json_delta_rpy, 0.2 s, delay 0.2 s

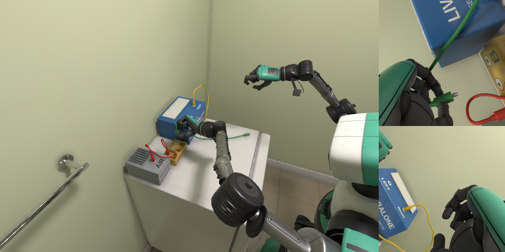R 580 -259 1147, 65 -9 -76, 65 59 49, 13, tips 17 27 107, 18 67 108, 7 44 74, -10 40 66, -21 39 60. L 758 65 988, 66 66 -36, -71 71 -1, 1, tips 19 -35 106, 18 -58 108, 7 -45 63, -10 -43 56, -22 -42 51. Base. Camera 293 526 1553, 49 -60 -63, -78 -63 -1

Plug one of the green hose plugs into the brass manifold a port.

{"left": {"position": {"x": -1.5, "y": -0.2, "z": -3.2}, "grip": 0.00}}
